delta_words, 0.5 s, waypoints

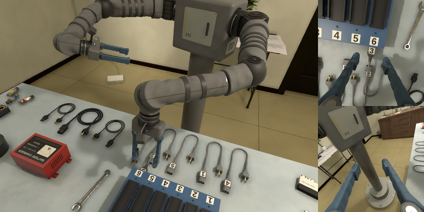R -142 378 857, 93 28 23, 19 17 -97, 60. L -32 574 436, -7 98 -16, -93 -1 37, 62. Camera 667, 2 61 79, 100 -3 0

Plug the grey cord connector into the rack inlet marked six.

R right 0 L right 9 up 63 away 22 tipaway 0 open 8
